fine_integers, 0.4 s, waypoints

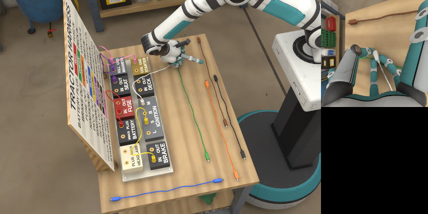R 510 -258 22, -53 -34 -78, 66 41 -63, 21, tips 0 -19 146, 112 -36 129, 13 14 146, -12 13 146, -113 -37 129. Base. Camera 731 748 1171, -6 -55 -84, -98 18 -5
51011,-25811,2197,-13075,-23504,8384,2136,0,-1915,14635,11216,-3647,12948,1305,1430,14629,-1220,1259,14595,-11262,-3657,12909,0,0,0

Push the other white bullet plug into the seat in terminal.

50975,-25801,2323,-13062,-23486,8374,1325,0,-1207,14335,10918,-3548,13247,799,1053,14434,-726,969,14404,-10966,-3558,13205,4,3,1
